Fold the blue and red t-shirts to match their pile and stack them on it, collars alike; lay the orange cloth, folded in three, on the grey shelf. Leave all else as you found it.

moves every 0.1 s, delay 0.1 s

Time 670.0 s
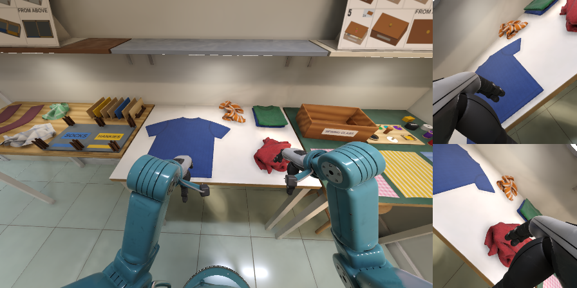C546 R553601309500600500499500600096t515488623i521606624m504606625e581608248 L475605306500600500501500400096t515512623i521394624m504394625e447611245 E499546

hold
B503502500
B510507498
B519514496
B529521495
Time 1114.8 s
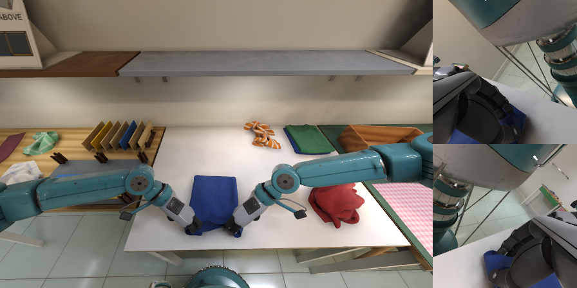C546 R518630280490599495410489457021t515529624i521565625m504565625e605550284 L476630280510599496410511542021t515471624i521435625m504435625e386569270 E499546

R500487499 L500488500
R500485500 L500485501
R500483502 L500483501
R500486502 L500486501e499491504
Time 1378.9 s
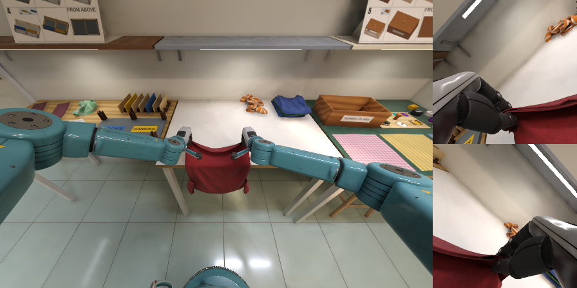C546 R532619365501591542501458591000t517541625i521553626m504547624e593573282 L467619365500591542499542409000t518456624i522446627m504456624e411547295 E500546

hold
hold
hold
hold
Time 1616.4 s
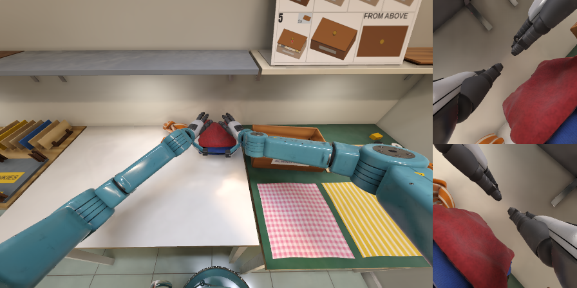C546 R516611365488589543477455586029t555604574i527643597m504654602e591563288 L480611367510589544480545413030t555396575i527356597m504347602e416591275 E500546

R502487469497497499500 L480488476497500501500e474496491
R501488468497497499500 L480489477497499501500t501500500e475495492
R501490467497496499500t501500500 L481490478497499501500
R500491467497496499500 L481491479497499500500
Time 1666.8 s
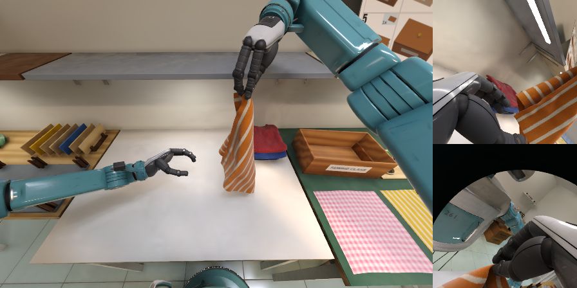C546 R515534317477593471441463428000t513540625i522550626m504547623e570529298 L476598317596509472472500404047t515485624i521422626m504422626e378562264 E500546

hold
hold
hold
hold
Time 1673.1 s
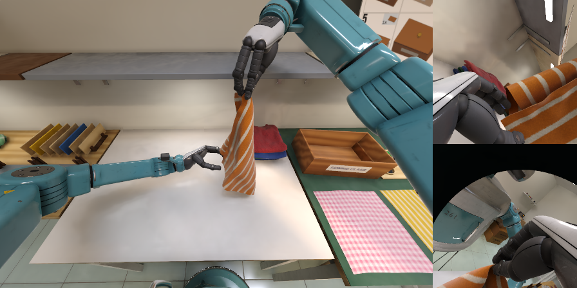C546 R515534317477593471441463428000t513540625i522550626m504547623e570529298 L504604325591500458458500409041t515481625i521425625m504425626e403573282 E500546

hold
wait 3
L500500499t500495500i500504500m500504500
L501500499t500494500i500505500m500505500
Lt500494500i500505500m500506500
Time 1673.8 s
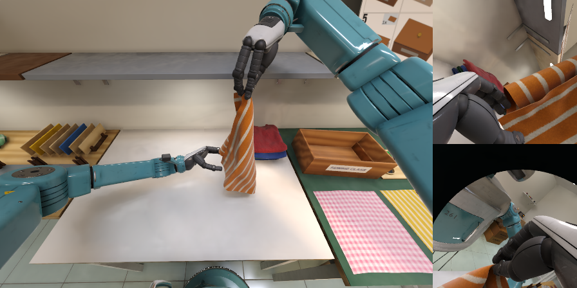C546 R515534317476593471441463428000t513540625i522550626m504547623e570529298 L504604324591500457457500409038t515479625i521427625m504427626e403573282 E500546

L502499500t500495500i500505500m500506500
Lt500495500i500505500m500506500
L501499500t500496500i500505500m500506500
L501500500t500495500i500505500m500506500
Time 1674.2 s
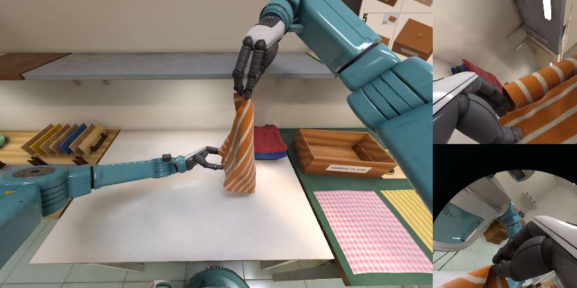C546 R515534317477593471441463428000t513540625i522550626m504547623e570529298 L505604324591500458458500409024t516473625i521433625m504434626e403573282 E500546

L501500499t500495500i500505500m500506500
L501500499i500505500m500506500
L501499500t499495500i500506500m500506500
Lt499495500i500506500m500506500
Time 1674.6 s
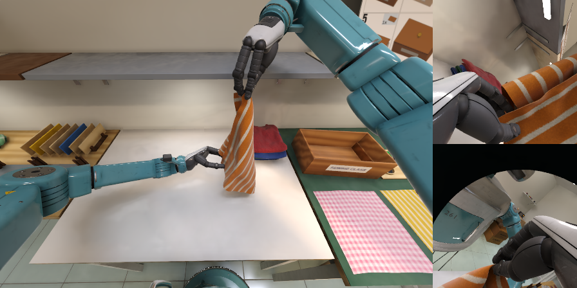C546 R515534317477593471441463428000t513540625i522550626m504547623e570529298 L505603324591500458458500409013t516468625i521439626m504441626e403573282 E500546

Lt500495500i500506500m500506500
Lt500495500i500506500m500506500
Lt500495500i500506500m500506500
Lt500495499i500506499m500506499
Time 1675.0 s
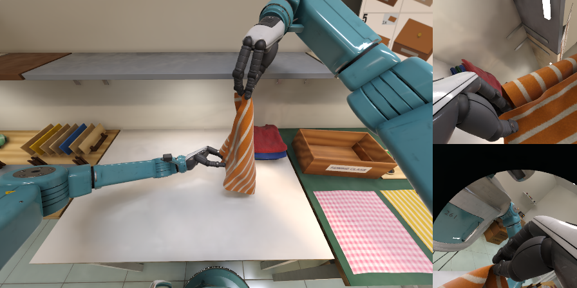C546 R515534317477593471441463428000t513540625i522550626m504547623e570529298 L505603324591500458458500409000t515462625i521446626m504448626e403573282 E500546

Lt500494499i500507498
Lt500493499
Lt501486495i499509496m500505497
Lt502475489i498517493m501509495
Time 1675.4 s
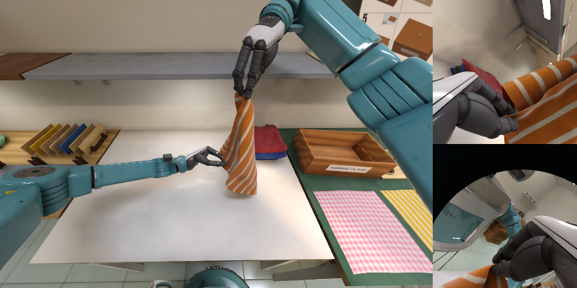C546 R515534317477593471441463428000t513540625i522550626m504547623e570529298 L505603324591500458458500409000t515461625i522448626m504451626e403573282 E500546

Lt504467483i497523489m501512493
hold
hold
R500500500
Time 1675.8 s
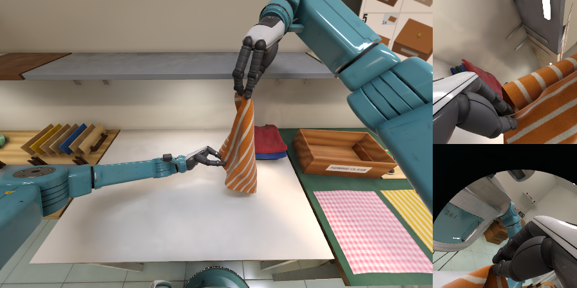C546 R515534317477593471441463428000t513540625i522550626m504547623e570529298 L505603324591500457457500409000t516459624i521450626m505453625e403573282 E500546

hold
hold
hold
hold
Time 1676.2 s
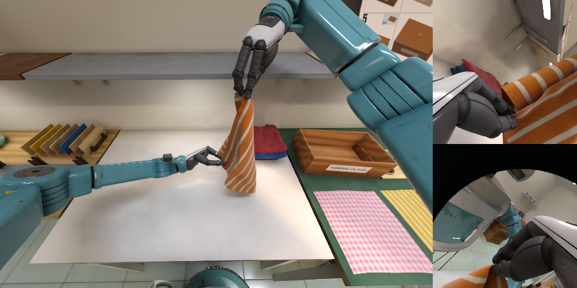C546 R515534317476593471441463428000t513540625i522550626m504547623e570529298 L505603324591500458458500409000t516458624i522450626m505453625e403573282 E500546

hold
hold
hold
hold
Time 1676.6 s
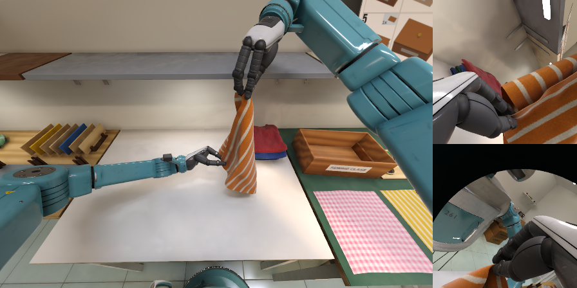C546 R515534317477593471441463428000t513540625i522550626m504547623e570529298 L505603324591500458458500409000t516458624i522450626m505453625e403573282 E500546

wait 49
R500500500500501500500e505497498 L495497500503502500500
R501501500500502501500e507499499 L490494500506504501500
R502501500499504501500 L485491500509505501500
R503501499499505501500 L482487500512507501500
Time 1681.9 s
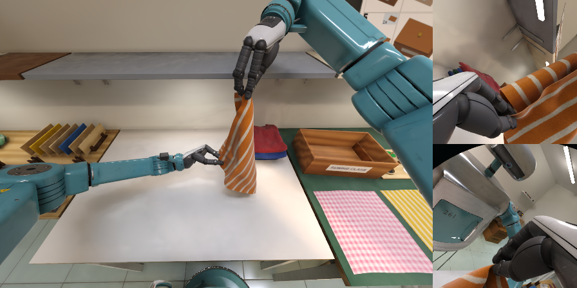C546 R515535317475592471439462430000t513540625i522550626m504547623e573529297 L501601324588504454453507412000t516458624i522450626m505453625e401570283 E500546

R505502499499506501500 L481486500513508501500
R505502500499506501500 L482485500512507501500
R505503500499506501500 L483484500512507501500
R506503500499507501500 L483482499513508501500t504470485
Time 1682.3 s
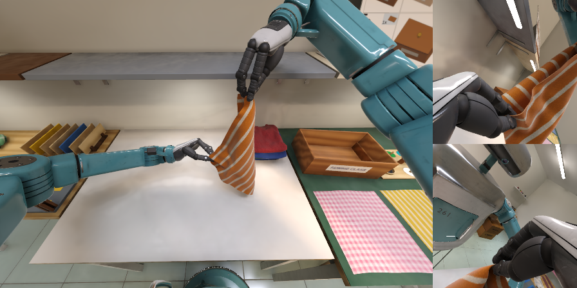C546 R517536317471592473434460436000t513540625i522550626m504547623e579531296 L493595324583515446444522420000t515458624i522450626m505453625e398564284 E500546

R508503500499507501500 L484481499513508501500
R510503500499508502500 L485481499513507501500
R511504500498508502500 L484480499512507501500
R513504500499508501500 L485478499512508501500
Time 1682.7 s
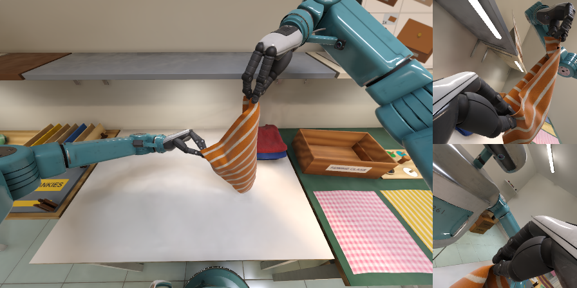C546 R521537317466591475428458445000t513540625i522550626m504547623e587535294 L486587323577527442436535432000t515457624i522450626m505453625e395557284 E500546

R514504500499509501500 L486477499513508501500
R515505499499509502500 L487477499513507501500
R515505499499509502500e525507486 L487477499512507502500
R515505500499509502500e524504486 L488477498512508502500
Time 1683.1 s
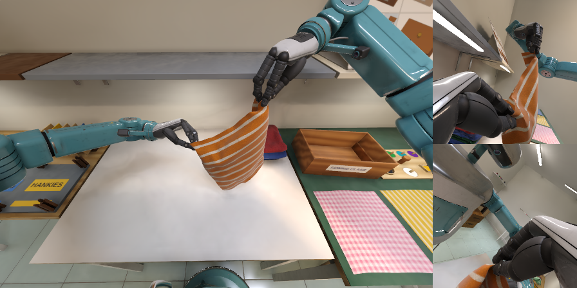C546 R527539317461590478422455456000t513540625i522550626m504547623e597538289 L480578322569540440428545447000t515457624i522450626m505452625e393550284 E500546

R514504500499509502500e521505487 L490476498512508501500
R512505500499509502500 L492476499512507501500
R510505500499510501500 L493477499513507501500
R509504500499509501500 L495478498513508500500
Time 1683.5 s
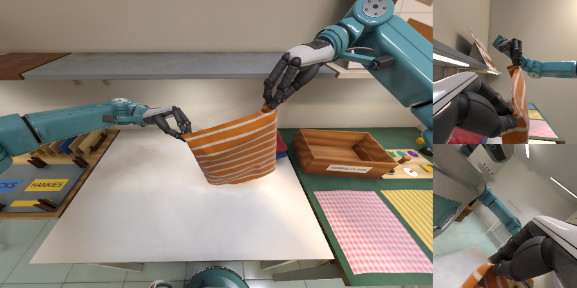C546 R532541317456588483418453468000t513540625i522550626m504547623e605540283 L476568322562552442423552464000t515457624i522450626m505452625e392543284 E500546

R508504500499509502500 L496478497512508500500
R507505500499509502500 L497478498512508501500
R507505500499509502500 L497478498513508501500
R506505500500509502500 L497479498513507501500e503482501
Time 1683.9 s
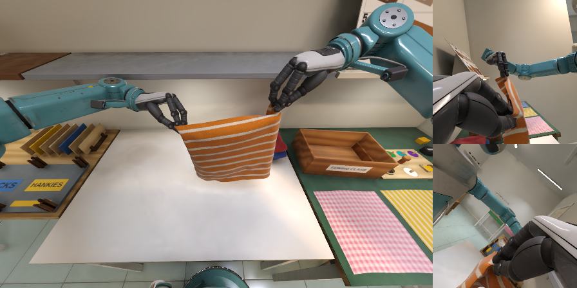C546 R535543317452587488416450480000t513540625i522550626m504547623e612543277 L474559321555563445419557484000t515457624i522450626m505452625e393537285 E500546

R505504500500509502500 L497480497512507502500
R505504500500509502500 L497479497512508502500
R505504500500508502500 L499480497513508501500
R504504500500508502500t506533484 L499480497512507501500
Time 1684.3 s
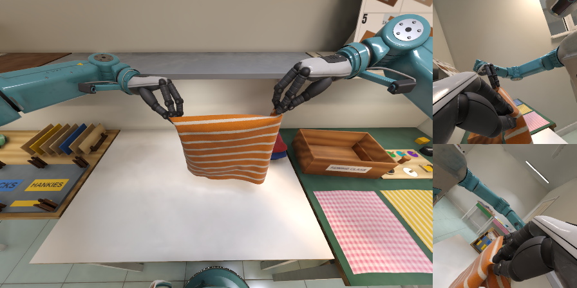C546 R537545318448585495415448491000t513540625i522551626m504547623e617545272 L473551320548574453417556503000t515457624i522449626m505452625e395530286 E500546

R503504501499507501500 L499484498509505501500
R502503501499505500500 L499489499507504501500
R501502501500502500500
R501500500
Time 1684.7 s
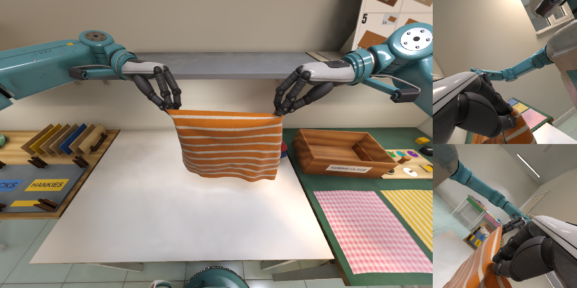C546 R537546318447585498415447497000t513541625i522551626m504547623e619545269 L472546320545579458417554514000t515457624i522449626m505452625e396527286 E500546

L500500500
R501500500500500500500
hold
L499500500
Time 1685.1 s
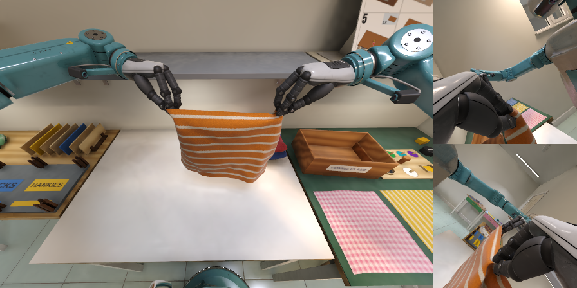C546 R537546318447585498415447498000t513541625i522551626m504547623e619545268 L473546320545579458417554514000t515457624i522449626m505452625e396527286 E500546

hold
hold
hold
hold
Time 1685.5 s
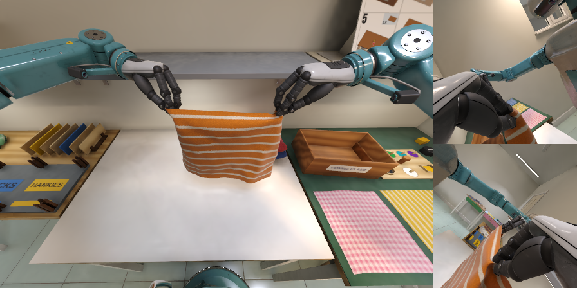C546 R537546318447585498415447498000t513541625i522551626m504547623e619545268 L472546320545579458417554514000t515457624i522449626m505452625e396527286 E500546

hold
hold
hold
hold
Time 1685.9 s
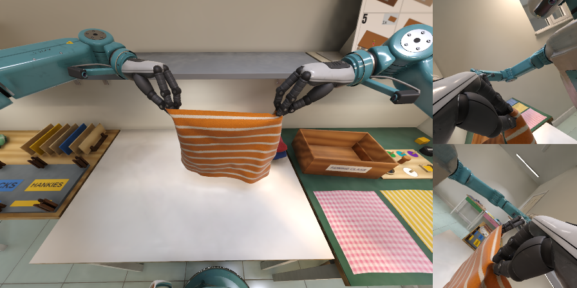C546 R537546318447585498415447498000t513541625i522551626m504547623e619545268 L472546320545579458417554514000t515457624i522449626m505452625e396527286 E500546

hold
hold
hold
hold
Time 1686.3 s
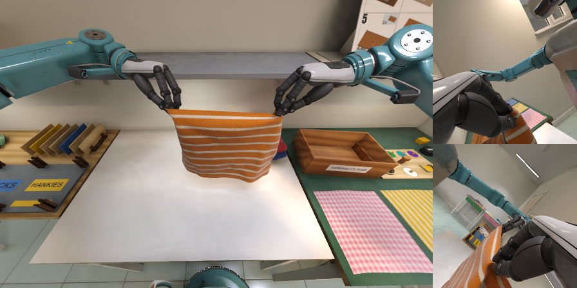C546 R537546318447585498415447498000t513541625i522551626m504547623e619545268 L472546320545579458417554514000t515457624i522449626m505452625e396527286 E500546

hold
hold
hold
hold
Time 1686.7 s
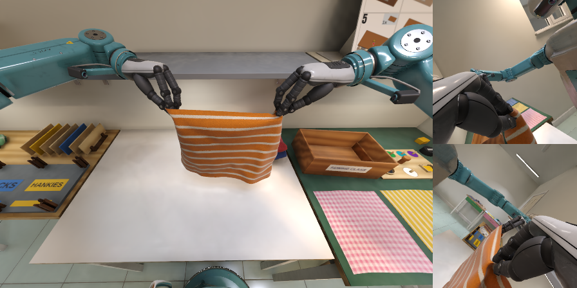C546 R537546318447585498415447498000t513541625i522551626m504547623e619545268 L472546320545579458417554514000t515457624i522449626m505452625e396527286 E500546

hold
hold
hold
hold
